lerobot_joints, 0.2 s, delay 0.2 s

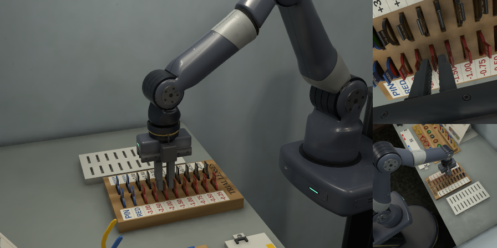R joints -3 42 79 0 59 -81, 553 28 62, 0 0 -100, -100 9 0, 13. Torso joints 456. Camera 872 857 609, -37 -83 -41, -91 41 0
{"j1.pos": -3.3, "j2.pos": 41.6, "j3.pos": 79.2, "j4.pos": -0.1, "j5.pos": 59.1, "j6.pos": -81.3, "grip.pos": 12, "t1.pos": 456.0}

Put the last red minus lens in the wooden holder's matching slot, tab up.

{"j1.pos": -3.0, "j2.pos": 38.7, "j3.pos": 77.9, "j4.pos": 0.4, "j5.pos": 63.1, "j6.pos": -81.8, "grip.pos": 48, "t1.pos": 456.1}
